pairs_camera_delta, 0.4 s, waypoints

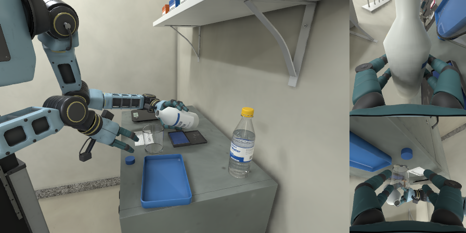R -165 80 590, 33 42 84, -88 -18 44, 63, tips 19 -40 130, 19 39 131, -19 40 131, -19 -40 131. L 17 7 720, 64 34 -68, -32 93 17, 57, tips 19 36 130, 19 -37 131, -19 -39 131, -19 38 131. Camera 387, 0 -93 -38

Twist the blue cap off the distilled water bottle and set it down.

R: position x=+0 y=+0 z=+0 grip=+1 thumb thumb_x=+0 thumb_y=+0 thumb_z=+0 index index_x=+0 index_y=+0 index_z=+0 middle middle_x=+0 middle_y=+0 middle_z=+0 ring ring_x=+0 ring_y=+0 ring_z=+0 | L: position x=+2 y=-2 z=+1 rotation rx=+5.3 ry=+3.2 rz=-7.9 grip=-14 thumb thumb_x=+0 thumb_y=-32 thumb_z=-10 index index_x=+0 index_y=+47 index_z=-19 middle middle_x=+0 middle_y=+49 middle_z=-19 ring ring_x=+0 ring_y=-48 ring_z=-19
